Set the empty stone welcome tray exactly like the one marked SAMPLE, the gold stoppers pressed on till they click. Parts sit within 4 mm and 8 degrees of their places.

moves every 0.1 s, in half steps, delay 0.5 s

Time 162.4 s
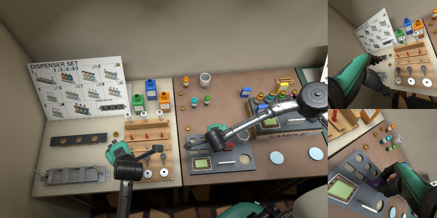C560 R546740345531594487495515599013t515533624i523561626m506561625r490543556l478542551e612669348 L461704316499600500554501416096t515512623i521394624m504394625r487393622l472396602e471678212

hold
hold
hold
R500502500504500501500
R500502500509502502500
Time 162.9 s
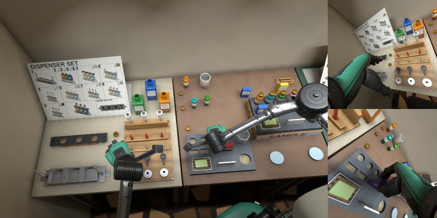C560 R546742345531594487494515599013t515533624i523561626m506561625r490543556l478542551e612670348 L461704316499600500554501416096t515512623i521394624m504394625r487393622l472396602e471678212

R499506499
R499510499504502501500
R500512500
R501512501
R499510501
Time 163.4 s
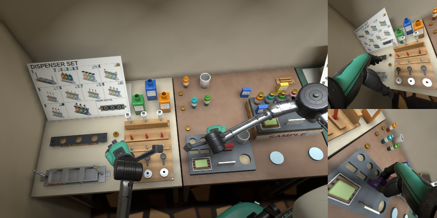C560 R546742345530595488494515599013t515533624i523561626m506561625r490543556l478542551e612670348 L461704316499600500554501416096t515512623i521394624m504394625r487393622l472396602e471678212

R497506503
R495502503
R496502504
R496504502501500501500
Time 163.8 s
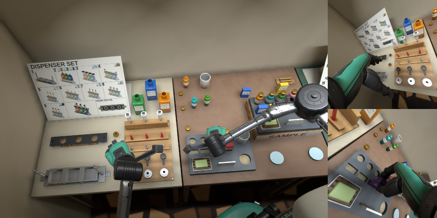C560 R546743345529595491496511599013t515533624i523561626m506561625r490543556l478542551e611671348 L460704316499600500554501416096t515512623i521394624m504394625r487393622l472396602e471678212

R500506500504500504500
R503508494509500505500
R507510493510500507500
R507510490512500508500
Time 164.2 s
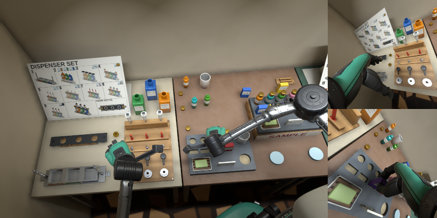C560 R545744345529595491496511599013t515533624i523561626m506561625r490543556l478542551e611671347 L461704316499600500554501416096t515512623i521394624m504394625r487393622l472396602e471678212

R507510493512500508500
R507510493512500508500
R507512493510500507500
R505510494509500505500t501511497i500493497
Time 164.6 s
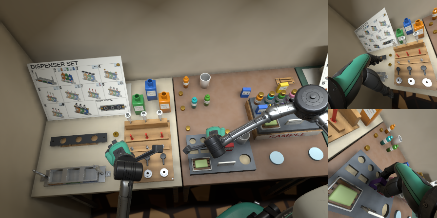C560 R545745345527596494495508600013t515533624i523561626m506561625r490543556l478542551e610671347 L461704316499600500554501416096t515512623i521394624m504394625r487393622l472396602e471678212

R501508496
hold
R500504500
hold
